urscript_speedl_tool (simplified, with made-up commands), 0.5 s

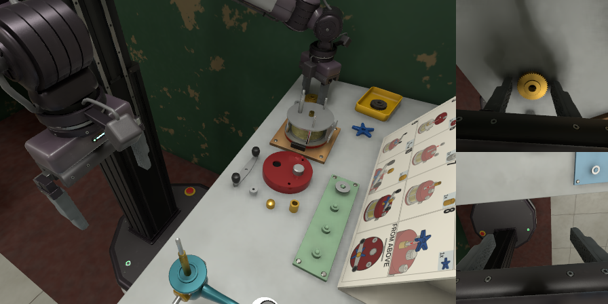R -171 311 251, 0 100 0, -51 0 -86, 110. L 238 475 716, 0 100 0, 47 0 -88, 56. Base. Camera 489, -2 70 72, 100 3 0

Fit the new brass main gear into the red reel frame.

right: speedl(in_tool([0.000, 0.000, 0.000, 0.00, 0.00, 0.00]), a=5)
right: rq_move(0)
left: speedl(in_tool([-0.001, 0.001, -0.001, 0.00, 0.00, 0.00]), a=5)
left: rq_move(241)
set_base([0.000, 0.000, 0.000])
